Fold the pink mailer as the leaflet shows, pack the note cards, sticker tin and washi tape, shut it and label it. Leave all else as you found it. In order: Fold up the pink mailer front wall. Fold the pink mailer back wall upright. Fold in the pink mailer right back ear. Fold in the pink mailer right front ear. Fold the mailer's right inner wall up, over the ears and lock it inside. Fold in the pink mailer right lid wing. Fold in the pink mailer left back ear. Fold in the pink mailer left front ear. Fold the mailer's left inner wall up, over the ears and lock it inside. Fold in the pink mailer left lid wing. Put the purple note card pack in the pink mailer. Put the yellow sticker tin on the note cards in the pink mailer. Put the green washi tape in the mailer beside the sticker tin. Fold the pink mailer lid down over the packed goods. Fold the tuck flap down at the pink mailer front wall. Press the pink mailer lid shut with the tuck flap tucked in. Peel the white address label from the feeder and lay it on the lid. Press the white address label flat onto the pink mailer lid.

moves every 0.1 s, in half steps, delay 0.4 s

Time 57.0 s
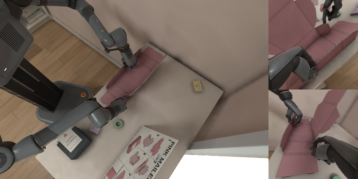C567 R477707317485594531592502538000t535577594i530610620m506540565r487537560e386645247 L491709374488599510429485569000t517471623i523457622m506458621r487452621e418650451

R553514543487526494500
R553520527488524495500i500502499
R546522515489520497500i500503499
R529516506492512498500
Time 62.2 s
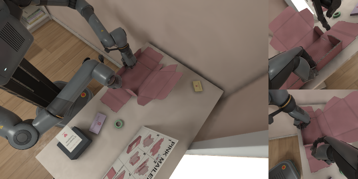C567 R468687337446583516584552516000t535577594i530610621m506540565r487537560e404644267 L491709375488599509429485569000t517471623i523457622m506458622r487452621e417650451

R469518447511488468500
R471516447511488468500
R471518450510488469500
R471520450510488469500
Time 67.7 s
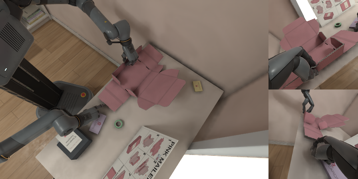C567 R444716305494596526592495540000t535577594i529610621m506540565r487537560e349653239 L491700375477597499429485569000t517470623i523456622m506457622r487452621e418647453

R509480516i501505498 L495514491502500496500
R509482511i501509497 L494526490506502494500
R508486505i501510496 L492532491508502493500i499514492m500506497
R506490503i501508497 L494532490507502491500
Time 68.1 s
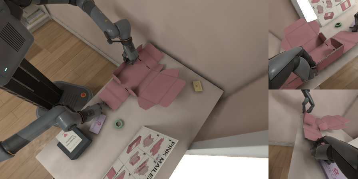C567 R448714308494597525592496539000t535577594i529603623m506540565r487537560e352656241 L492699376477597499429484569000t516470623i523456622m506457621r487452621e418646454

R506492503i501507497 L493534492508502490500
R504492502i501507497 L494530494509502492500
R504494502 L493522492
hold
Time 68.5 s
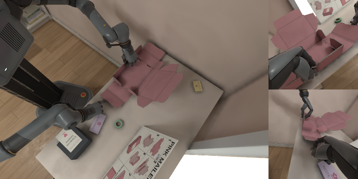C567 R449711309494596526592495539000t535577594i529608621m506540565r487537560e354655241 L491706375483598505429484569000t516470623i523456622m506457622r487452621e417649453

hold
hold
R501502502
Ri500503499
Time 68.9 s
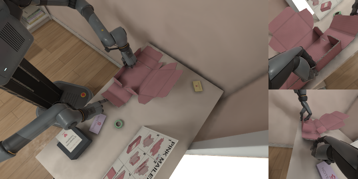C567 R450710309495596526592495539000t535577594i530611620m506540565r487537560e354655240 L491709376487599509429485568000t516471623i523457622m506458622r487452621e417650452

R502496503500500500500
R508480509503500501500i500502499
R513468513505500501500
R515462517507502500500i500501499
R518464522510506501500e515498503
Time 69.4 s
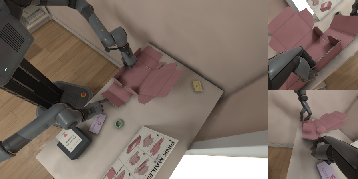C567 R450710310495596526592494539000t535577594i530612620m506540565r487537560e354655240 L491709376487599509429484568000t516471623i523457622m506458622r487452621e417650452

R524470525514508501500i500501500
R529478525518510499500i500501500 L496510498
R535488516520510495500
R537498508520508495500
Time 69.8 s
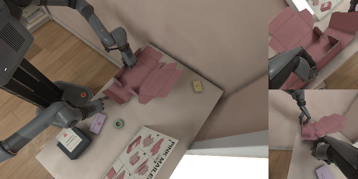C567 R452703313495595531592492537000t535577594i530611620m506540565r487537560e357655241 L491709375487599509429484568000t516471623i523457622m506458622r487452621e417650452

R538502505518504494500i500501500
R536502506517504493500
R535502508514504492500i500501499
R533504509514502492500i500502499
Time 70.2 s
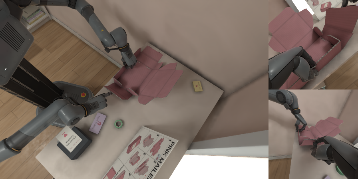C567 R459699318500590544595486529000t535577594i530611620m506540565r487537560e359658244 L491709375487599509429485568000t516471623i523456622m506458622r487452621e417650452

R533504509512500493500i500502499
R531504510512502493500
R531504510510502494500
R528506512509502495500
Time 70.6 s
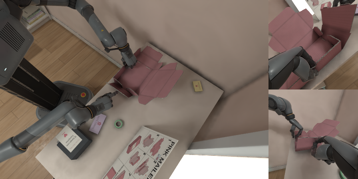C567 R467699320506584554594478525000t535577594i529609621m506540565r487537560e362660247 L491709375487599509429485568000t516471623i523456622m506458622r487452621e417650452

R527506514
R526508517503500498500
R525510518i500501499
R518510515
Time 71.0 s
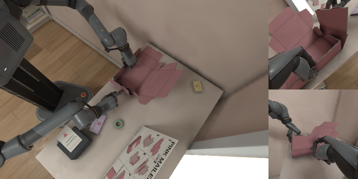C567 R474699322510578561593471522000t535577594i530610621m506540565r487537560e366662249 L491709375487599509429485568000t516471623i523456622m506458622r487452621e417650452

R510506508 Lt505472489i499514493
hold
Ri500499500
hold
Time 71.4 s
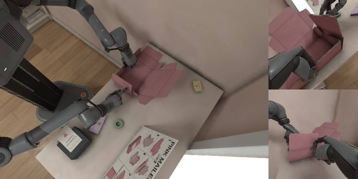C567 R479701326512577563593469521000t535577594i530611620m506540565r487537560e371663253 L491709375487599509429485568000t516471623i523456622m506458622r487452621e417650452

Ri500499501
Ri500499501
R502504499
Ri500500501
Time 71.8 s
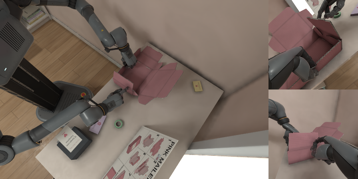C567 R479701327512577563593469521000t535577594i530610620m506540565r487537560e371663253 L491709375487599509429485568000t517471623i523457622m506458622r487452621e417650452

hold
hold
R506500506i500500499
R513500513498498501500i500499500
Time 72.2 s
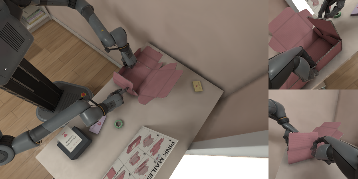C567 R479701326512577563593469521000t535577594i529610621m506540565r487537560e371663253 L491709375487599509429485568000t517471623i523457622m506458622r487452621e417650452

R515502517i500501499
R513504518500498500500i500502499
R510506517
R510508517i500503499
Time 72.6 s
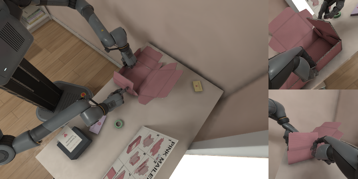C567 R481701328511577563593469521000t535577594i529609621m506540565r487537560e372663254 L491709375487599509429485568000t517471623i523457622m506458622r487452621e417650452

R510510517
R507512517
R505514513
R507512512i500499500
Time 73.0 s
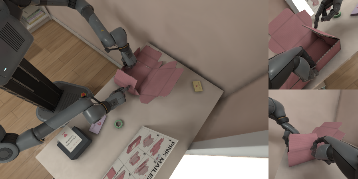C567 R483702330512577563593468521000t535577594i530611620m506540565r487537560e375664256 L491709375487599509429485568000t517471623i523457622m506459621r487452621e417650452

R506510510i500498501
hold
hold
Ri500497501 Lm500503498
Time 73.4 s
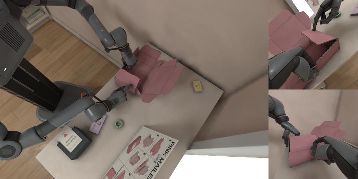C567 R484703332512576563592468521000t535577594i530612620m506540565r487537560e376665258 L491709375487599509429485568000t517471623i523457622m506459621r487452621e417650452

R500502500498496504500
R497496490498494504500i500496501
R494492482498494504500
R491494477499494503500i500496502
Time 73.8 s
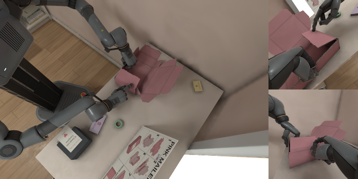C567 R484704332512576564592467521000t535577594i530612620m506540565r487537560e376665259 L491709375487599509429485568000t517471623i523457622m506459621r487452621e417650452

R489498477
R489506477i500498501
R490508483498498501500
hold
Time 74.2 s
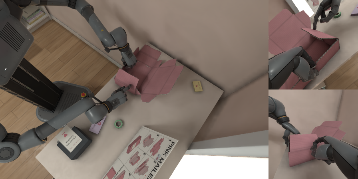C567 R483702329509577563592469525000t535577594i529609621m506540565r487537560e376661255 L491709375487599509428485568000t517471623i523456622m506459621r487452621e417650452

R499502498
Ri500501500
Ri500501499
Ri500501499m500499506r500498506
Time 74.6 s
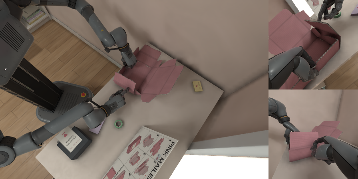C567 R481703325509577563591469526000t535577594i529608622m506540565r487537560e375660252 L491709375487599509429485568000t517471623i523456622m506459621r487452621e417650452

Rm500501509r500500509
Ri500501500m500501509r500501509
Rm500502510r500502509
Rm500503510r500502510
Rm500504510r500503510
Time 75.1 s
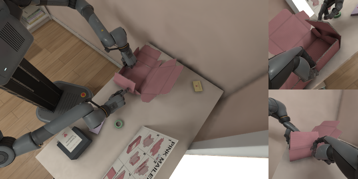C567 R481703325508577563591469526000t535577594i529608621m506539568r487536563e375660252 L491709375487599509429485568000t517471623i523456622m506459621r487452621e417650452

Rm500504510r500504510
Rm500503508r500505510
Rm500501506r500506509
Rm500500505r500507509
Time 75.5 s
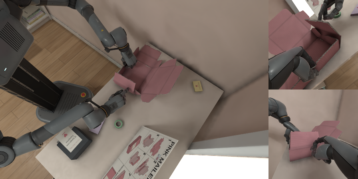C567 R481703325508577563591469526000t535577594i529608621m506542581r487538576e375660252 L491709375487599509429485568000t517471623i523456622m506459621r487452621e417650452

Rm500500505r499508509
Rm500500505r499509509
Rm500500505r499509508
R502502499501500502500m500500505r499510507 L496510498500502500500
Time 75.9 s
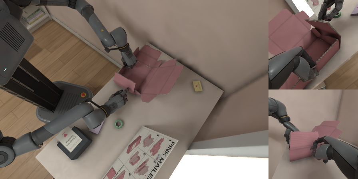C567 R481703325508577563591469526000t535577594i529608621m506545592r487545588e375660252 L491709375487599509429485568000t517471623i523456622m506459621r487452621e417650452

R498502501501502502500m500501505r499511507 L496510498500504500500
R494502501501504502500m500501505r499512506 L496510498501506502500
R491504501502504503500m500501505r499512505 L496510498501506502500
R491504501504504502500m500501505r499513504 L497508499500506500500
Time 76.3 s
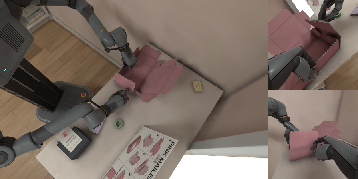C567 R481703325508577563591469526000t535577594i529608621m506545598r486556600e375660252 L491709375487599509429485568000t517471623i523457622m506459621r487452621e417650452

R491502501504504502500m500501505r499514503 L497508499500508500500
R491502501502504503500m500502505r499514503
R493502500501504502500m500502505r499514501 L497508499501506502500t502471489m500502499
R493504500501504502500m500502505r499515500 L497506499501508502500
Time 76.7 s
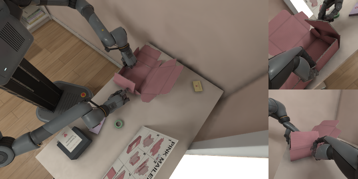C567 R479703325509576564593470523000t535577594i529609621m506546605r485571608e372661252 L491709375488599509431485571000t517471623i523456623m506459621r487452621e417650452

R491504501502502503500m500502505r499515499 L497506499502508499500
R492504502505502504500m500503505r499515498 L497506499502506499500
R496506500505502504500m500503505r499512499
R499510498503500505500m500503504r499509499
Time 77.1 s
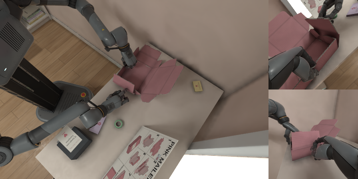C567 R477703325510575565594471519000t535577594i529609621m506549612r483589611e369663252 L491709375488599510434485573000t518471623i523456623m506459621r487452621e418649452

R501510497502498503500m500504504r499506500 L497508499
R502508496502496503500m500504504r500505500
R502508496503498505500m500504504r500505500
R502510496503498505500r500505500 L500510500501500502500
